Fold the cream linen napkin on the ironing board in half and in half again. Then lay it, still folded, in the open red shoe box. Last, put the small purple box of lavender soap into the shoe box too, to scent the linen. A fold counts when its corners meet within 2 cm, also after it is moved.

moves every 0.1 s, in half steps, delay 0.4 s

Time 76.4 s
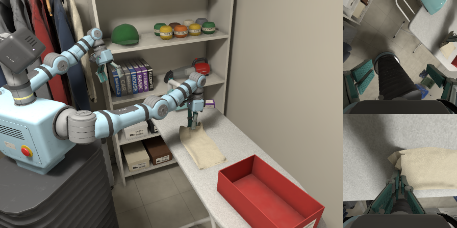C531 R521671508492599493535496406003e482625472 L421631558528594479580465452120e370596525

Re498480498 L500464500e500464500
Re498476498 L500462500e500464500
Re498476500 L500464500e500464500
Re498478500 L500470500e500470500
R500498500 L498476500e500476500
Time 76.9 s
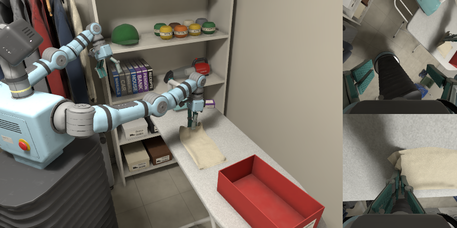C531 R521672508492599493535496406003e481621472 L421623558528594479580465452120e371590525

L498482500e500482500
L500492500
hold
hold
hold
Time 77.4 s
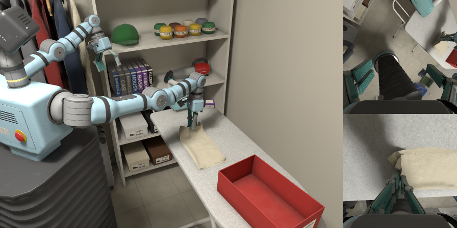C531 R521671508492599493535496406003e481615472 L421615558528594479580465452120e371581525

R503490492508500501500
R507480483518502503500
R511470469526502504500
R512460457532500503500
R516452448535500499500
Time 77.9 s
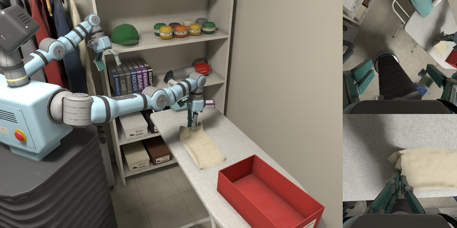C531 R521671508492600494535497406003e481615472 L421615559528594479580465452120e370579525

R517450440533500497500 L498498498
R518454432523500497500
R521466426512500500500
R526488421504500503500
R528512421499500506500
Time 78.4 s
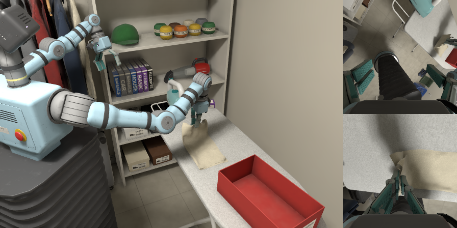C531 R525661498494598520534521408003e488629452 L421615558528593479580465452120e370579525

R528534423497498508500
R526546431
R523552439496500501500
R518556446494500499500
R515556456490500499500
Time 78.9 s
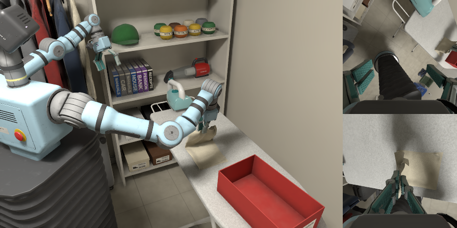C531 R532658478493596528533528410003e495625425 L421614558528593479580465452120e370579525

R511552465490500499500
R508544475492500499500
R507534483
R503518490
hold
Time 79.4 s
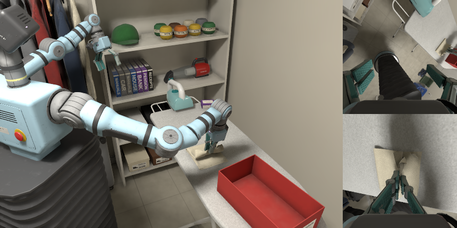C531 R537672465492597524534525409003e494624415 L421614558528593479580465452120e370579525

hold
hold
hold
L500500500
R501498496
R503498490
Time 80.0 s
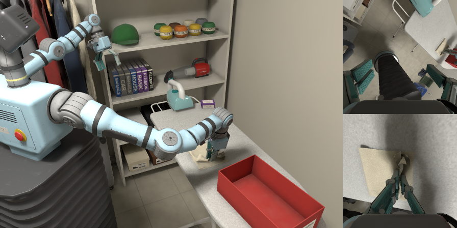C531 R538679461492598521534522409003e494626414 L421614558528594479580465452120e370579525

R504496486496500499512
R502492484490500497500
R504492486485500494524
R504498484481500491500
R505502482477500491516
R507502477477500493500
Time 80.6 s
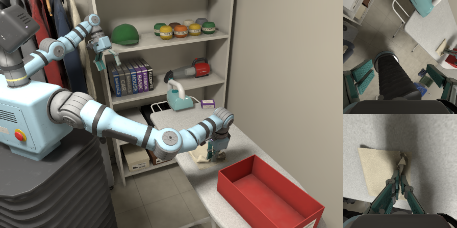C531 R539679459492598520534522408003e494625414 L421614558528594479580465452120e370579525

R510502475482500495500
R510502471
R510500471
R508498471
R508494475
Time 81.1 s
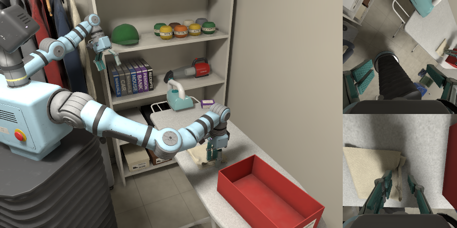C531 R541678454499600502535502406040e493627416 L421614558528594479580465452120e370579525

R507486481
R504472488
R498458500
R494460511500500498512
R495472521501500496500
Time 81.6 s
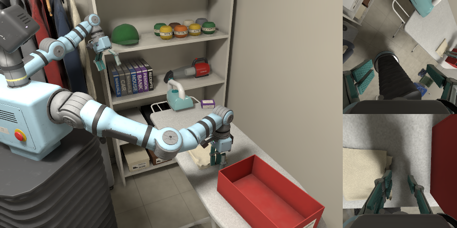C531 R543678447500600499535499406040e494624413 L421614558528594479580465452120e370579525

R493478533503500494531
R492476543505500495500
R493472547505500493532
R491470547503500492500
R492476541503500492519
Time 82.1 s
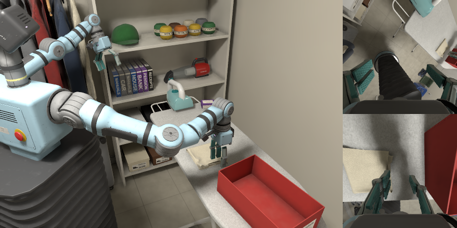C531 R543670448502600499535498406052e495620412 L421614558528594479580465452120e370579525

R494484529
R497490518502500498500
hold
hold
hold
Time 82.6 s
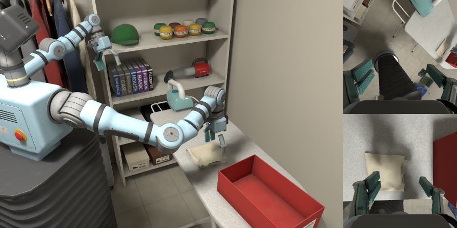C531 R541663459509600502534498406099e495623418 L421614558528594479580465452120e371579525

R496506499498500500488
R494514501496500501467
R491520503495500503500
R489524504495500505460
R490528502495500505476
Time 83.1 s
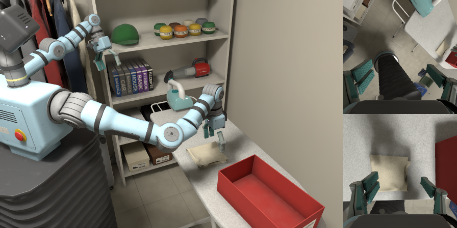C531 R541662462510599503534499406100e495624420 L421614558528594479580465452120e370579525

R490528502495500505475
R490528502493500505500
R489526504493500505475
R491522503495500503500
R494520501498500502500
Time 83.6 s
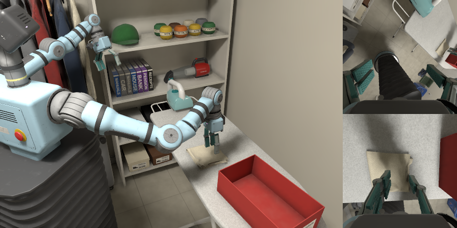C531 R539667462506600499535496406046e494627423 L421614558528594479580465452120e370579525

R498522502
R498524502
R498528500
R500526498500500500510
R501514494
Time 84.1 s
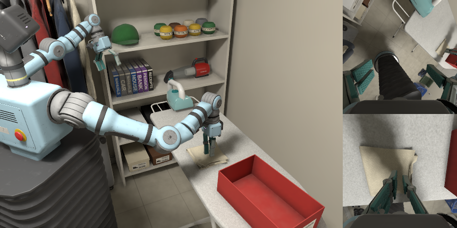C531 R537674463503600494535494406013e492631427 L421614558528594479580465452120e370579525

R503502492500500500520
R503498490502500500500
R504500488504500501511
R504500486
R506500487502500500515
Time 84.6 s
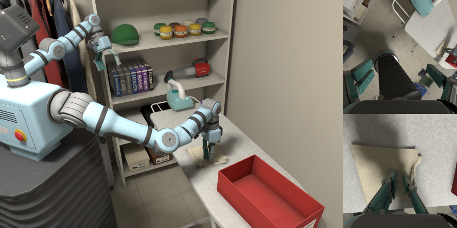C531 R537681463502600494535493406023e491633426 L421614558528594479580465452120e370579525

R504500486502500502500
R504496488502500500500
R503476492505500497500
R500456500507500495516
R497446520507500497500
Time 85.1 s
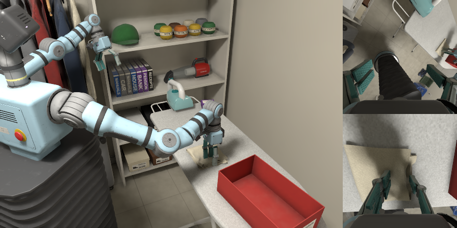C531 R538680460502600496535496406052e492631423 L421614558528594479580465452120e370579525

R496446542506500499528
R497460558508500499500
R498474564508500501520
R498482552508500503500
R499488534508500503500
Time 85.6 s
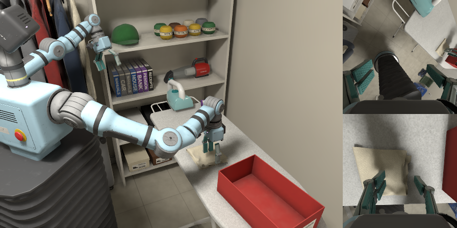C531 R538674459504600500535498406071e494627419 L421614558528594479580465452120e370579525

R500494516
hold
hold
hold
hold
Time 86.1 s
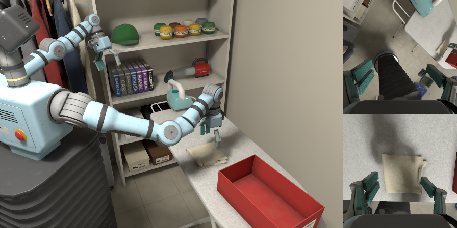C531 R538666473502600507535506406100e493628432 L421615559528594479580465452120e370579525

hold
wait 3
R493504507500500500490
R488508514500498500469
R481510521
R476512525502498502460
